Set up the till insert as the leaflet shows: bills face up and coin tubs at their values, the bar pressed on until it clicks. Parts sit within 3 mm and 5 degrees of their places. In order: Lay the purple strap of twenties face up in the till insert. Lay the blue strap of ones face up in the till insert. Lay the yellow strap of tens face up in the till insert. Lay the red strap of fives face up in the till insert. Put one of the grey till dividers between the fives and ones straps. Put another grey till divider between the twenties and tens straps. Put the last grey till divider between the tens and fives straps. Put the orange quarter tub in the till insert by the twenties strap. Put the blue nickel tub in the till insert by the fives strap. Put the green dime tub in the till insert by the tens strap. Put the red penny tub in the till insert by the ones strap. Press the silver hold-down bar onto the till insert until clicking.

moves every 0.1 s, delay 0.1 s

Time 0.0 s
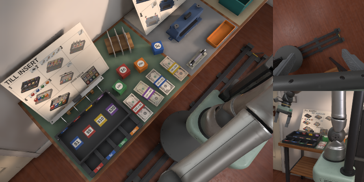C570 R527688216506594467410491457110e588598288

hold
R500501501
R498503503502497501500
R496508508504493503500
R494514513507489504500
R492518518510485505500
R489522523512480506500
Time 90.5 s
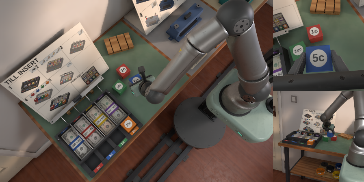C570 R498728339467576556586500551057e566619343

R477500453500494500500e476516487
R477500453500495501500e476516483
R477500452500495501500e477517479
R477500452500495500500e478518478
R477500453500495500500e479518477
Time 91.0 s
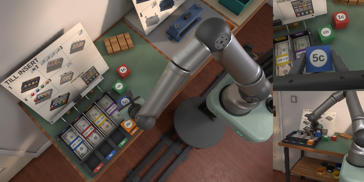C570 R485728312462576552581500559057e553629334

R477500452500495501500e480519475
R477500452500495501500e481520474
R477500453500495500500
R477500453500495500500
R478500453500495500500
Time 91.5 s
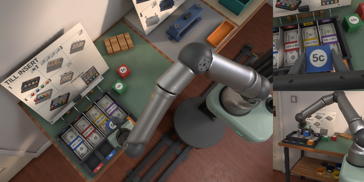C570 R472729286458576549575499566057e543640318

R479500455499495501500e488523472
R483500464499496501500e491519478
R488499476500497501500e494514484
R494498488e497507491
R498499496500499500500e500501497
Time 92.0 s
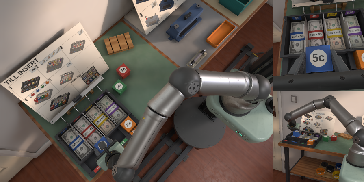C570 R463729267454576546570500571057e539649307

R500499500
hold
hold
hold
R500510500
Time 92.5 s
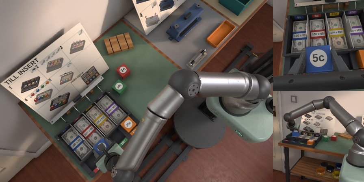C570 R462729267454576545570500571057e539649307

R500521500
R500526499
R500524500
R501521500
R501517500e495511500
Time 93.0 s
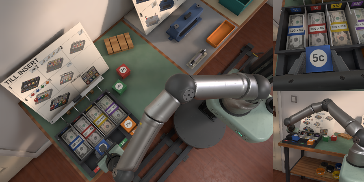C570 R462742267454576545570500571057e536655305

R501514499
R500513500
R500507500
R500502500
hold
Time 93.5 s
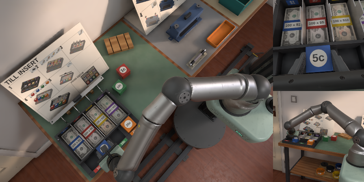C570 R462747267454576545570500571057e535658305

hold
R500500500500500500510
R500500500500500500507
hold
hold
R500493500
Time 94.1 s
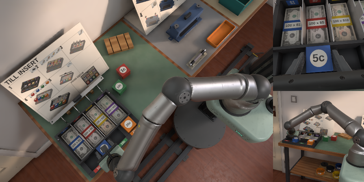C570 R462747267454576545570500571064e535658305

R500480500
R502470506
R504466515e509475518
R505473528500499500500e510474527
R508487542e511475534
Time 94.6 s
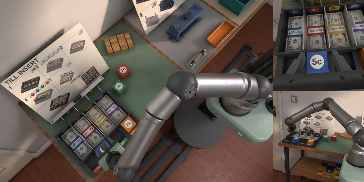C570 R463734271453576545570500572064e539647312

R510498550500499500500e512478537
R510501552e513479536
R510501551500499499500e515481534
R510500551500498499500e516482533
R510500552500498500503e518483532
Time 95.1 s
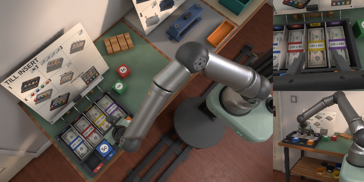C570 R469733298452576544568500573064e547636331

R511500551500499500500e519484529
R511501551500499499500e519486527
R510500551e520486526
R510502551500499500500e519489525
R510504549500498500500e518491524
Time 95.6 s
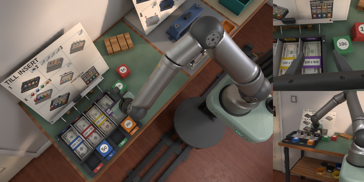C570 R475733327451576542566500575067e557628346

R508507542500499500503e514495520
R506511530e506501514
R503510517
hold
R501501501
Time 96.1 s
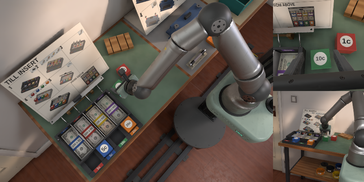C570 R478737344451576542565500576070e561628353

hold
hold
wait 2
R498513501500499500500
R497525502500498500500
R497527502
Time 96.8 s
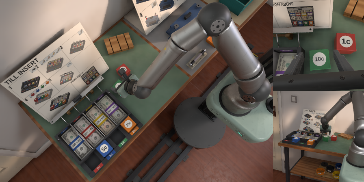C570 R478741344451576541564500577070e558631354

R499521501e489515506
R500512500
hold
hold
R499500499500500500460
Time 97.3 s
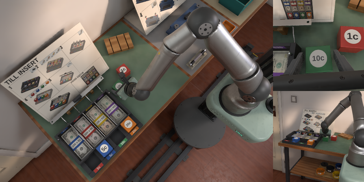C570 R477748344450576541564500577070e555635355

R499500500500500500460
R500500500500500500460
R500500500500500500490
R500498500500500500490
R500486500500500500490
R500472500
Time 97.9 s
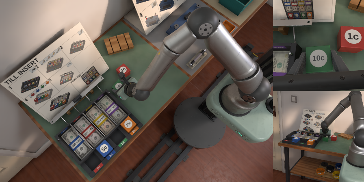C570 R477746344450576541564500577057e556634355

R501460499e522475495
R500455496e524474493
R500464481e513482487
R499479462500501500500
R499492451500502500500
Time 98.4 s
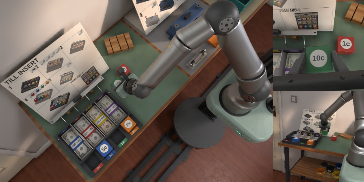C570 R477728336450577541564500577057e564623349

R500498447500502500500
R500501446500502500500e480511475
R499501445500502500500e479513475
R499502446500502500500e480514472
R500501445500502500500e481514469
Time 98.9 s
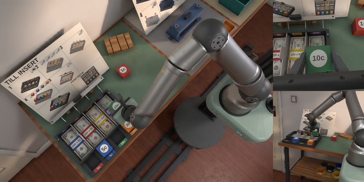C570 R477728309452577543567500574057e555627338

R500501446500502500500e483515468
R500501449500502500500e484516468
R500501459
R500500471500501501500
R500500486
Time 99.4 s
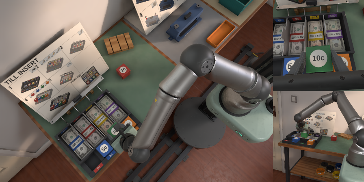C570 R477729282454577545570500572057e546636319

hold
hold
hold
R500510500
R499521500
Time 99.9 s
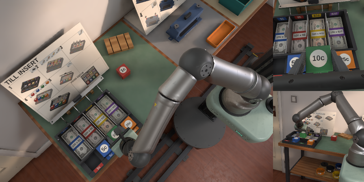C570 R476731281454576545570500571057e545637318

R499526500
R500524500e490515498
R501521500
R500517500
R500514499
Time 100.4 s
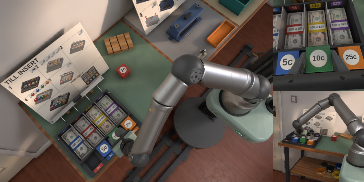C570 R476743281454576545570500572057e540644317

R500513500
R501508500
hold
hold
hold
R500500500500500500510
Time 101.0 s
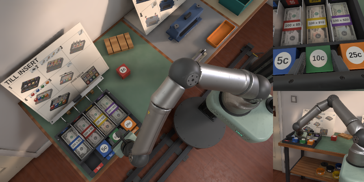C570 R476747281454576545570500571057e539646316

R500500500500500500507
hold
hold
R500498500
R500488500
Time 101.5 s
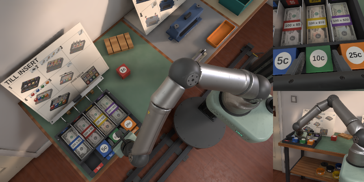C570 R476747281454576545570500571064e539646316

R500476502e508487507
R501468509e512481513
R501467519e515477517
R503479533500501500500e515479522
R504493545500502500500e513484526
